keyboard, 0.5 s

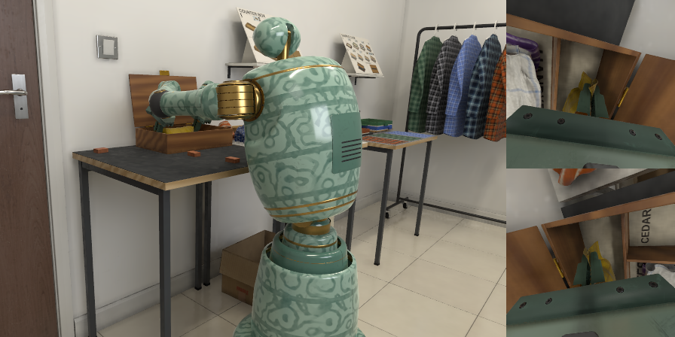R -261 245 1818, -32 90 29, 68 43 -59, 4. L -400 244 1662, -32 90 29, -68 -43 60, 4. Base. Camera 1094, 1 22 98, 100 -4 0

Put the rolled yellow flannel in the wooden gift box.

R> f2 x2 L> d1 f4 s1 x4
